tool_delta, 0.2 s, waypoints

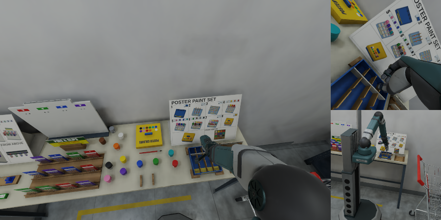R 226 750 321, 21 98 2, -11 0 99, 12, tips 15 33 125, 21 60 125, 4 60 125. Base. Head 83 52. Camera 825, 0 78 62, 100 0 0

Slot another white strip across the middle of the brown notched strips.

R499500501499500500499t500501499i500500500m500501500 B526500500
